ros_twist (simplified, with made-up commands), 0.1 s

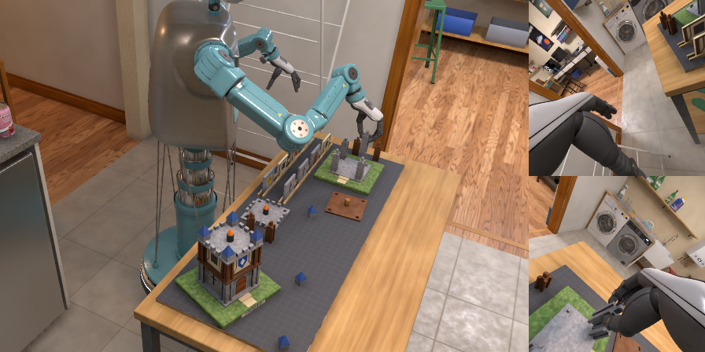R 567 -217 180, -1 0 -100, 85 -52 0, 16, tips 16 31 124, 24 63 125, 6 62 125. L 353 284 107, -4 0 -100, -100 0 4, 96, tips 15 12 123, 21 -106 124, 4 -106 125. Base. Camera 14 -1700 1059, 12 81 -57, 99 -10 7

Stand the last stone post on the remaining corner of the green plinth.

right_twist: {linear: {x: 0.100, y: 0.093, z: -0.155}, angular: {x: 0.01, y: -0.03, z: 0.04}}
right_gripper: {position: 0.001}
right_thumb: {thumb_x: 0.000, thumb_y: 0.000, thumb_z: 0.000}
right_index: {index_x: 0.000, index_y: 0.000, index_z: 0.000}
right_middle: {middle_x: 0.000, middle_y: 0.000, middle_z: 0.000}
left_twist: {linear: {x: 0.000, y: 0.000, z: 0.000}, angular: {x: 0.00, y: 0.00, z: 0.00}}
left_gripper: {position: 0.096}
left_thumb: {thumb_x: 0.000, thumb_y: 0.000, thumb_z: 0.000}
left_index: {index_x: 0.000, index_y: 0.000, index_z: 0.000}
left_middle: {middle_x: 0.000, middle_y: 0.000, middle_z: 0.000}
cmd_vel: {linear: {x: 0.000, y: 0.000}, angular: {z: 0.00}}
